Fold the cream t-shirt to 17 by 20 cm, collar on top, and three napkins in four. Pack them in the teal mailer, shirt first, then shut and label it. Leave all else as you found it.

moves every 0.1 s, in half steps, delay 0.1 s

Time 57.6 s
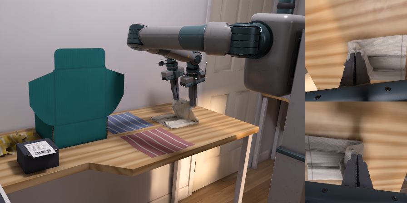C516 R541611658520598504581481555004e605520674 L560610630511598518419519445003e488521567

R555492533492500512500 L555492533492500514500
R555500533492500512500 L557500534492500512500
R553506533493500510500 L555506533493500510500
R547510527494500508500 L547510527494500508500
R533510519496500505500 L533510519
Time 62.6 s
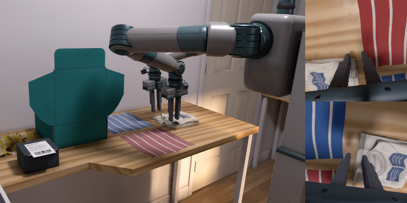C516 R511621626509599505581490558028e582529649 L533621594505599509420509441028e474522533

R513514422491492516500 L543508399483496508500e505514509
R517520427493494510500 L548514403489498506500e502522501
R522528431 L550524408
R522536435 L549534410
R523538444 L543538423
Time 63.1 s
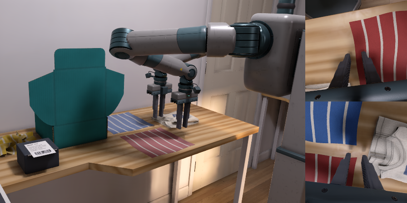C516 R514625611500600501579499561028e584531651 L542624574500600501421500439028e474526534

R519534458 L537536438
R516524474 L527526459
hold
hold
hold
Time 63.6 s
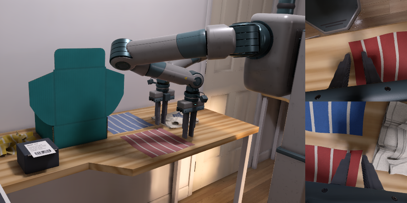C516 R516631604500600500579499561028e583535649 L547630564500600501421500439028e475535531

R503498499
hold
R503500499 L503502497
R502510495 L507514485
R500522489499500502500 L509526475498500499500
R500528489 L509532475
R501528492 L507530485
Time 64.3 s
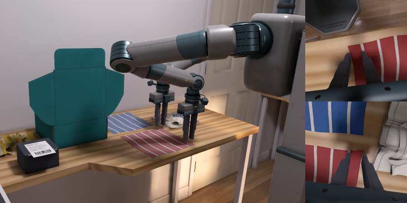C516 R516633603500600500579500561028e583536648 L548633562500600500421500439028e475537530

R502524496 L505524494
R502518501 L503518497
hold
L503504499
hold
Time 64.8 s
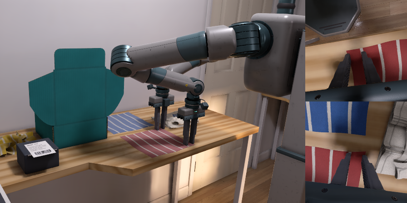C516 R516637603500600500579500561028e582539647 L548637561500600500421500439028e476541528

hold
R503502499500500500495 L501502498500500500495
R501502498500500500490 L499502497500500500490
R499502497 L497502497
R498502495500500500497 L497502497500500500497
R498502495 L495502496
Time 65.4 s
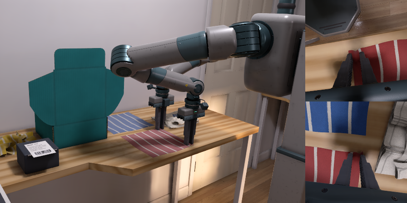C516 R516637602500600500579500561018e582539647 L548637560500600500421500439018e476541528

R497502497500500500495 L495502496499500502495e495494496
R497502497 L496502494e497496497
R497502497500500500497 L496502494499500502497e497494497
R497502497 L496502494e498496495
R497502497500500500497 L496502494500498500497e497494492
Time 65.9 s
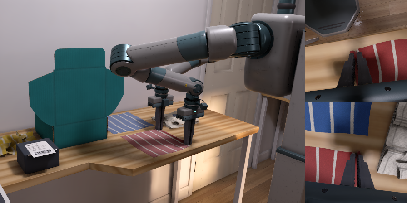C516 R515637602500600500579500561006e581540645 L547637560500600500421500439008e475540527

R497502497 L496502494
R497502497499500502505 L496502494500500500505
hold
hold
R501502498
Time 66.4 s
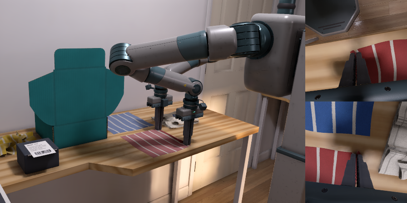C516 R514637601500600500579500561004e581540645 L546637559500600500421500439005e475539525

R502498501 L502498501500500500500
hold
hold
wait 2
R503498499500500500495 L503500499500500500495
R503500499
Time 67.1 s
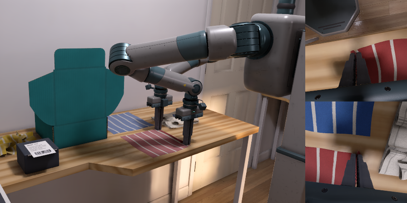C516 R514637601500600499579501561004e581540645 L546637559500600500421500439005e475539525

L503502499
hold
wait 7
Le501508492
Le502524475
Le506536463
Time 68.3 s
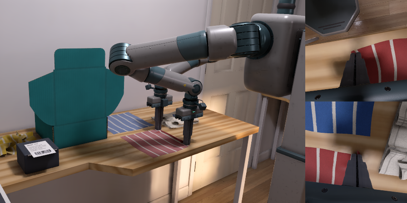C516 R514637601500600499579500561002e581540645 L546637559500600501421501439002e475539525

Le508546453
Le510548454
R504498502 L503498499e511544457
R501480507498500499500 L500480504498500499500e505520474
R498456514495500496500 L498456514495500498500
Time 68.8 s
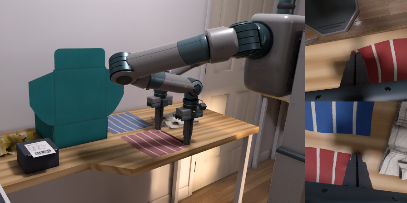C516 R514637601500600499579500561002e581540645 L546637559500600500421500439002e476547517

R497424523494500495500 L496426524494500495500
R498402530494500493500 L497404531492500494500
R500390535494500493500 L500392535492500494500
R502386536494500493500 L503386537492500494500
R505384537 L507384538
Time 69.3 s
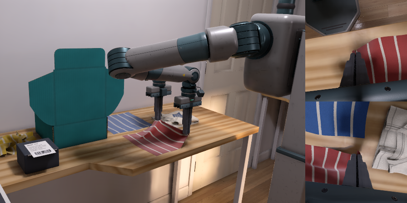C516 R513623605503600496579500561002e582532649 L544623564503600496421500439002e474540519

R510384537495500496500 L510384537495500498500e490414546
R514382537 L513384534495500498500e495414546
R516382533495500496500 L518384534e497414545
R519382530 L521384531496500498500e501416542
R520382529 L520382529
